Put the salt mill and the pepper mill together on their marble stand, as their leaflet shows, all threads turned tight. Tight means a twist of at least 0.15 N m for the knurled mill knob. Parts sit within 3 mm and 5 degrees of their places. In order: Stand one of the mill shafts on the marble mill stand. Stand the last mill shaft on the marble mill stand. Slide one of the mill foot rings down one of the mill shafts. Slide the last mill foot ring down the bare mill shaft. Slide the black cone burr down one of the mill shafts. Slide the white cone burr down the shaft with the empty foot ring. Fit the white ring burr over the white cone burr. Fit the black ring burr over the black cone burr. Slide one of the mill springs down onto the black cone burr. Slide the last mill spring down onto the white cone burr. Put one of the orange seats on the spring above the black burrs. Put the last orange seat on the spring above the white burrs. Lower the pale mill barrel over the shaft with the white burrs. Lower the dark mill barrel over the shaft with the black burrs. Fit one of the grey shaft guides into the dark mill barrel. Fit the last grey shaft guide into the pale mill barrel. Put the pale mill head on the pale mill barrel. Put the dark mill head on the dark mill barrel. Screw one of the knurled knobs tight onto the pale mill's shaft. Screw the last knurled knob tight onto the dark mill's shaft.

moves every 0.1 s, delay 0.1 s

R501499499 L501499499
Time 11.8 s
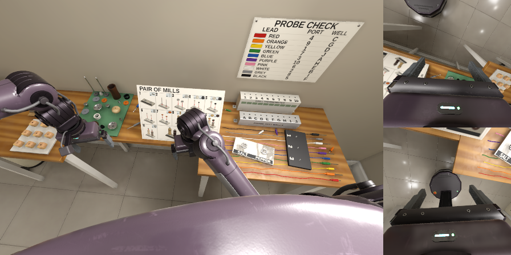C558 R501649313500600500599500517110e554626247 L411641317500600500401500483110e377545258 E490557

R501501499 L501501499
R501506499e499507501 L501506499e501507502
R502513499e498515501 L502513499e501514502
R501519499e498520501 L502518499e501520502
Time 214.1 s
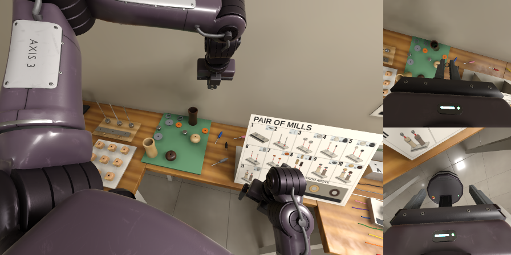C550 R557652288500600500583500445110e552629202 L520592377503589545600499494012e453515329 E533549

B511467442
B512463435
B513461430
B513459426
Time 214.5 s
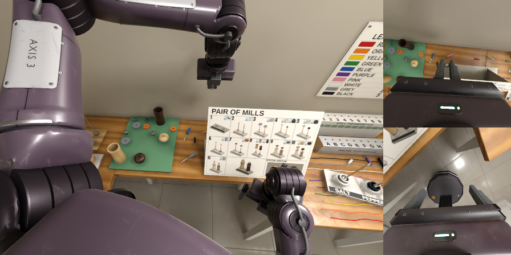C550 R556652288500600500583500445110e552629201 L520592377503589545600500494012e453515329 E533549

B514457423
B514456422
B514456423
B513458426
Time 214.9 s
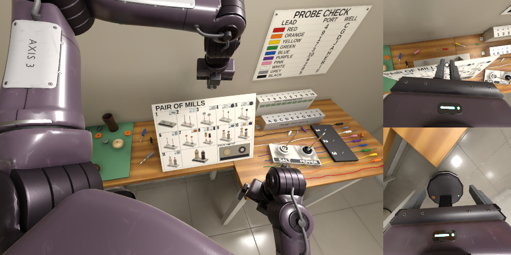C550 R556652288500600500583500445110e551629201 L519592377503589545600500494012e453515329 E533549

B513460429
B512463434
B511467441
B510472449
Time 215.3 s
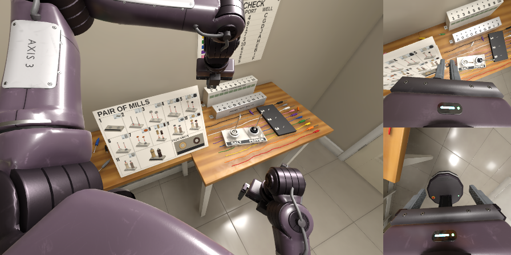C550 R555652288500600500583500445110e550629202 L519591377503589546600500494012e450515329 E533549

B508477458
B506482467
B505487477
B503493488
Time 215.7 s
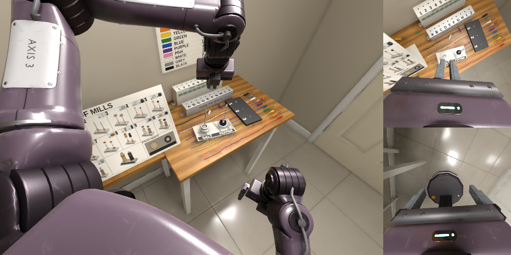C550 R555652288500600500583500445110e549629203 L519591377503589546600500494012e447515329 E533549

hold
hold
hold
hold
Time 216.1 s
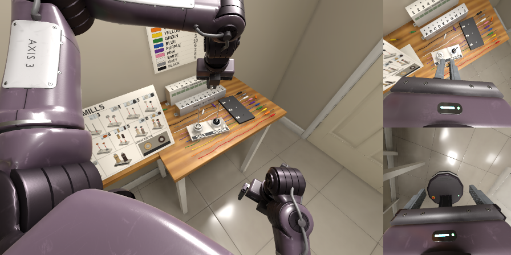C550 R556651288500600500583500445110e549629203 L519591377503589546600500494012e447515328 E533549

hold
hold
hold
hold
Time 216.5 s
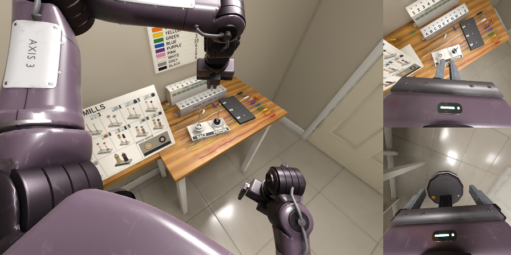C550 R556652288500600500583500445110e549629204 L519592377503589546600500494012e447515329 E533549

hold
L498505500
L496512502
L493523505
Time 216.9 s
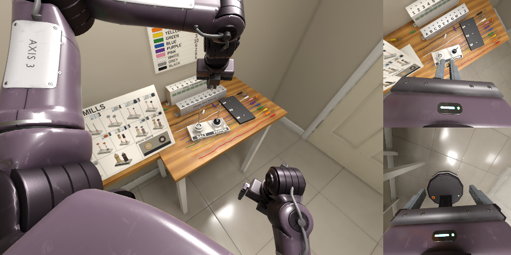C550 R556652288500600500583500445110e549629204 L519593378503589546600500494012e447517329 E533549

L490533508
L488540510
L486542510500499500500
L488537509e495524509
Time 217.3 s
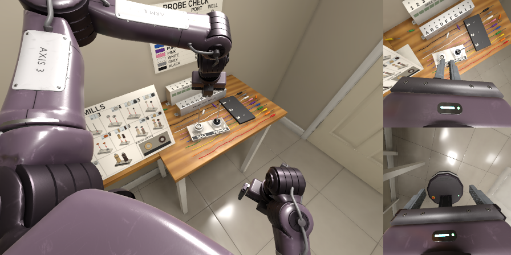C550 R556652288500600500583500445110e549629204 L514609382503589545600500494012e444525333 E533549

L490531507e495526509
L493523504e495523507
L496515502e498515504
L498508500
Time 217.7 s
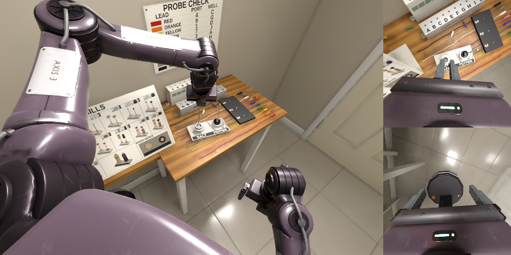C550 R556652288500600500583500445110e549629203 L510622385502589545600500495012e442534335 E533549

L499504499
hold
hold
hold
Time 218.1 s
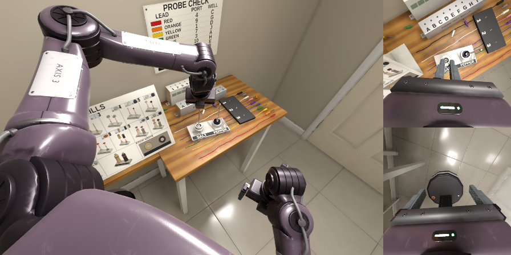C550 R556652288500600500583500445110e549629203 L510624386502589545600500495012e442534336 E533549

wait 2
L501499499
L501500501
L500501503
L500502503
L500502503
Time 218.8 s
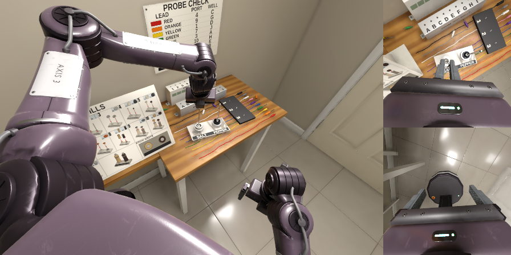C550 R556652288500600500583500445110e549629204 L510624387502589545600500495012e442535336 E533549

L500502502
L500503501
L501504500
L501504499
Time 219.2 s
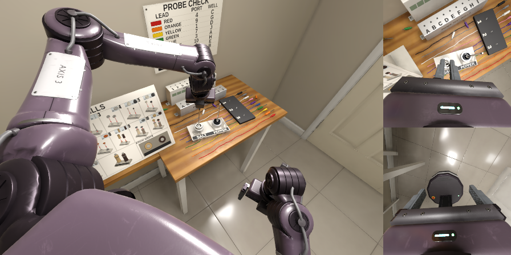C550 R556651288500600500583500445110e549629203 L510626389502589545600500495012e443536336 E533549

L500503499
L500502499
hold
hold
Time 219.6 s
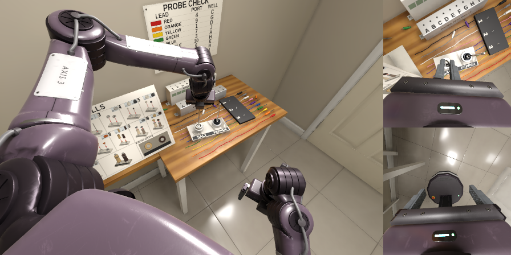C550 R556652288500600500583500445110e549629203 L510628389502589545600500495012e443536336 E533549

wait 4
L501499498
hold
hold
hold
L500506498
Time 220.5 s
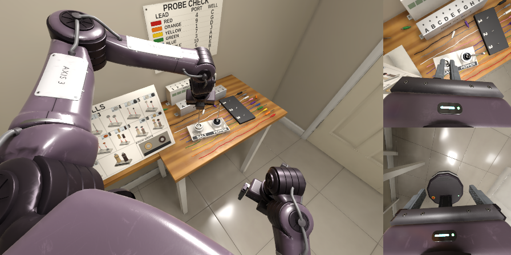C550 R556652288500600500583500445110e549629203 L510628389502589545600500495012e443536336 E533549

L500516498e503512503
L499528499500500501500e505522505
L499537499e508523505
L500542499e511520504
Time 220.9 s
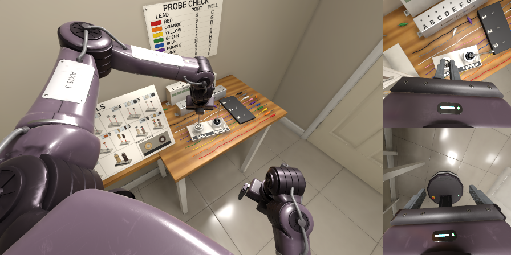C550 R556652288500600500583500445110e549629204 L510640389502589545600501495012e445544338 E533549

L500540499
L500531498
L499522498
L500513498
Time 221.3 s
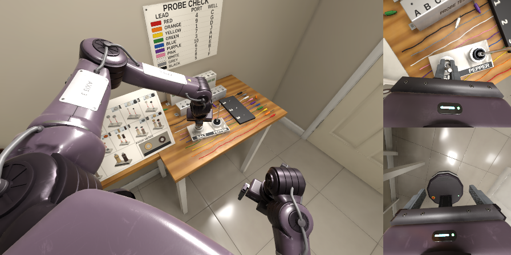C550 R556652288500600500583500445110e549629203 L510655389502589545600501495012e449551339 E533549

L500507498500500500513
hold
hold
hold
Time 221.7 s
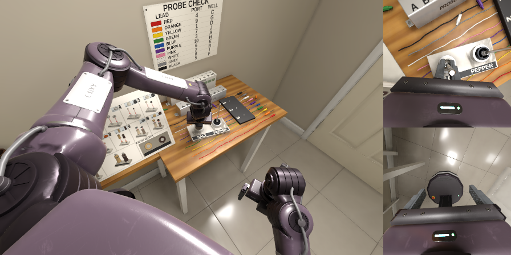C550 R556652288500600500583500445110e549629203 L510657389502589545600501495020e449552339 E533549

L500499499
hold
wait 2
L500493493
L500485488500500500520
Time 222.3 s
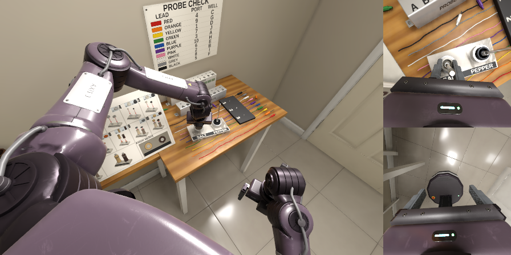C550 R556652288500600500583500445110e549629203 L509657388502589545600501495025e449551339 E533549

L501472483
L502461479
L506453482500501500500e495477497
L509448488
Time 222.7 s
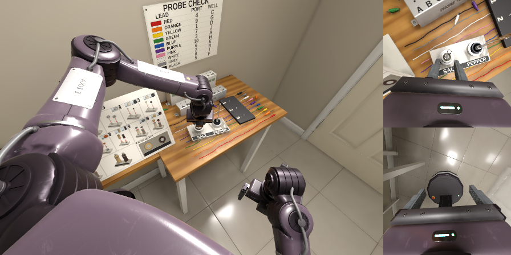C550 R556652288500600500583500445110e549629203 L510643381502589545600500495045e444544338 E533549

L511445492500502500500
L512446494
L512446494500502501500
L512446494e509471493
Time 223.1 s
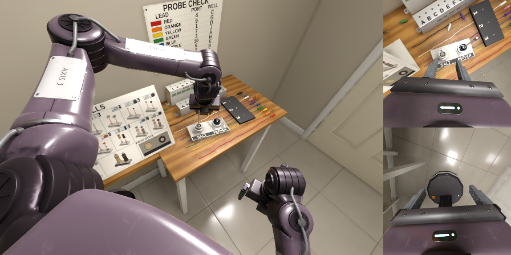C550 R556652288500600500583500445110e549629203 L515620378504589545600500492045e443534336 E533549

L512449494500501500500e510465490
L511453494500501500500e510466488
L508464495500501500500e508475490
L505475497500501500500e507482492
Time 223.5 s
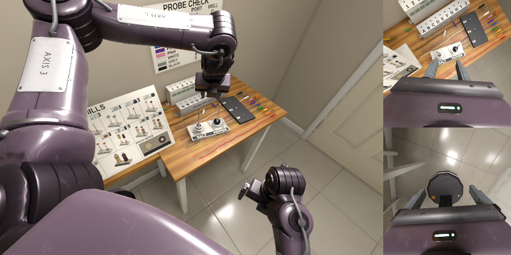C550 R556652288500600500583500445110e549629204 L520599376505589545599500490045e446520331 E533549

L503485498e506487494
L502491499e505491496
L501496499
hold
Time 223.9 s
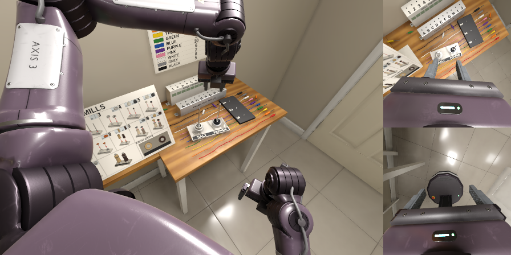C550 R556652288500600500583500445110e549629204 L521593376505589545599500489045e447516329 E533549

L500499498
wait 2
B499503505
B497508515
B494513526
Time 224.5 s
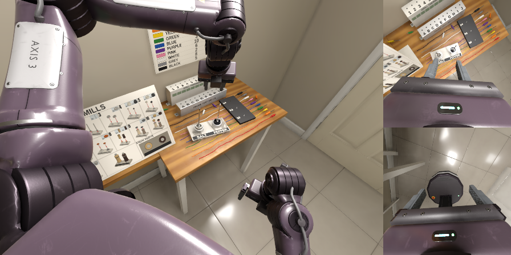C550 R555652288500600500583500445110e548629204 L521593376505589545599500489045e445516329 E533549

B491518536
B489524546
B487528554
B485531561
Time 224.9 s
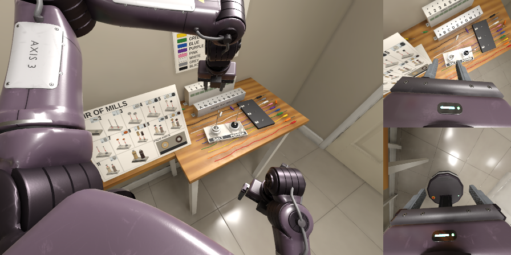C550 R555652288500600500583500445110e547629205 L521593376505589545599500489045e442516328 E533549

B483534567
B482536572
B481537575
B480539578
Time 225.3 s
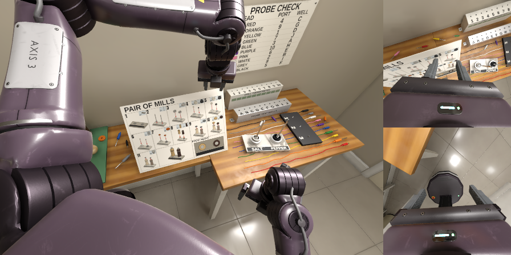C550 R555652288500600500583500445110e547629205 L521593376505589545599500489045e441516328 E533549

B480539578
B481538576
B481537575
B482535570
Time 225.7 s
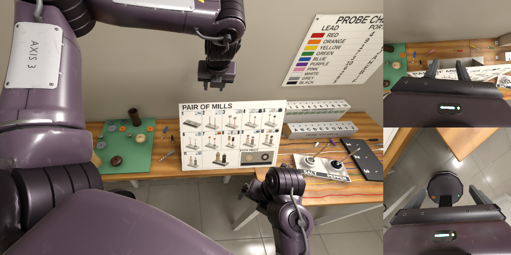C550 R556652288500600500583500445110e548629205 L521593376505589545599500489045e442516328 E533549

B484533565
B486529558
B488525550
B490521541
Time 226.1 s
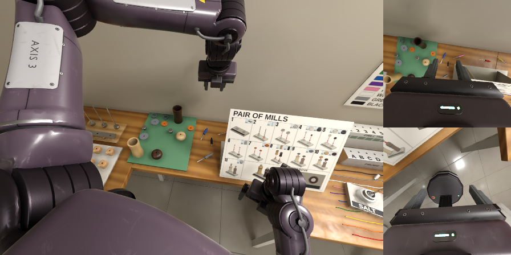C550 R556652288500600500583500445110e549629204 L521593376505589545599500489045e445516328 E533549

B493516532
B495511521
B498506511
hold
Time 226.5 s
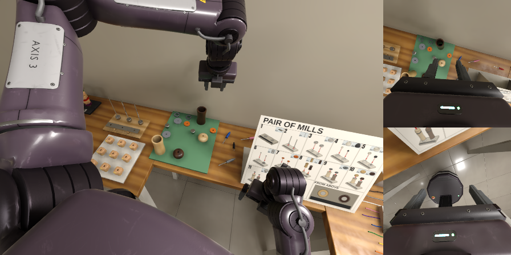C550 R556652288500600500583500445110e550629203 L522593376505589545599500489045e449516329 E533549

hold
hold
hold
hold
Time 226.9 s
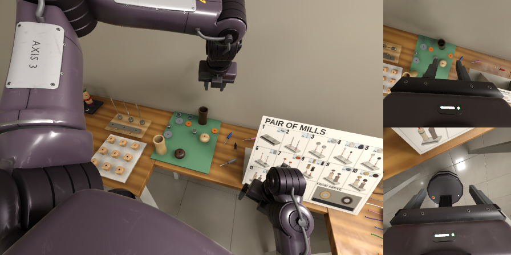C550 R555652288500600500583500445110e549629204 L521593376505589545599500489045e447516329 E533549

hold
hold
hold
hold
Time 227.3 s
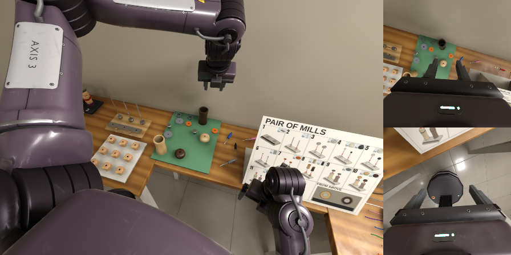C550 R556652288500600500583500445110e550629203 L521593376505589545599500489045e448516329 E533549

L500500498
L501506500
L502515502
L505527504
